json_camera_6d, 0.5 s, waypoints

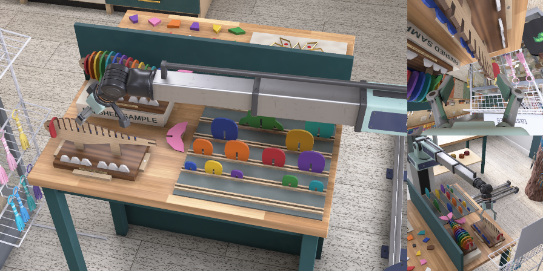R -327 -68 1822, -44 33 84, -62 56 -55, 86. Base. Camera 1384, -4 -71 -70
{"arm": {"position": [-0.327, -0.068, 1.822], "rotation": [0.653, 0.757, 0.038, -0.620, 0.562, -0.547], "gripper": 0.086}, "base": [0.000, 0.000, 0.000]}

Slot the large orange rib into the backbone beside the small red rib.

{"arm": {"position": [-0.120, -0.046, 1.804], "rotation": [0.252, 0.954, -0.163, -0.957, 0.222, -0.186], "gripper": 0.086}, "base": [0.000, 0.000, 0.000]}
